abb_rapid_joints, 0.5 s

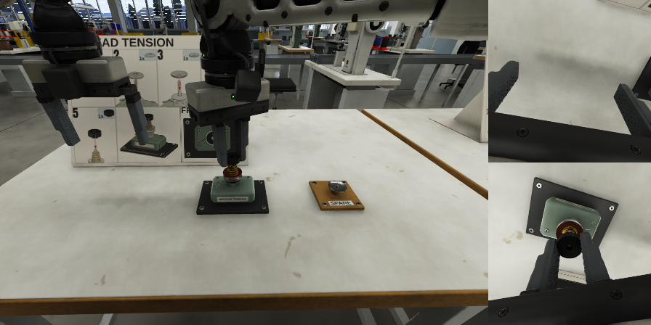R joints 125 -7 -106 67 -50 88 27, 415 93 97, 0 0 -100, -66 75 0, 25. L joints 146 58 -124 102 119 -99 50, 391 305 124, 0 0 -100, 21 -98 0, 110. Torso joints 236. Base. Head 11 33. Camera 127 17 279, 82 16 -55, 19 -98 0
T_ROB_R: MoveAbsJ [125.2,-6.8,-105.6,67.2,-50.5,87.8,26.6], vmax, fine, tool0;
T_ROB_R: g_MoveTo 25.0;
T_ROB_L: MoveAbsJ [145.6,57.7,-124.1,102.0,119.2,-99.4,49.9], vmax, fine, tool0;
T_ROB_L: g_MoveTo 110.0;
Set_torso [236.1];
Set_base [0.0,0.0,0.0];
Set_head [10.8,33.5];

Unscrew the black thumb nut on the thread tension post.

T_ROB_R: MoveAbsJ [119.7,-5.4,-97.6,67.6,-59.0,92.1,-29.4], vmax, fine, tool0;
T_ROB_R: g_MoveTo 15.1;
T_ROB_L: MoveAbsJ [145.5,57.8,-124.2,102.1,119.1,-99.3,50.0], vmax, fine, tool0;
Set_torso [237.0];
